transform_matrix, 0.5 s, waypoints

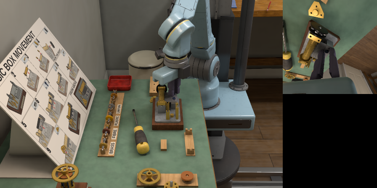R 486 -132 67, 0 0 -100, -70 71 0, 13. Base. Camera 1441 -172 641, -85 -6 -52, -5 100 -4
matrix: -0.715 -0.700 -0.004 0.486 -0.700 0.715 -0.001 -0.132 0.003 0.002 -1.000 0.067; gripper: 0.013
base: 0.000 0.000 0.000

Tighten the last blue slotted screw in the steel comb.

matrix: 0.191 -0.982 0.001 0.485 -0.982 -0.191 0.001 -0.138 -0.001 -0.001 -1.000 0.067
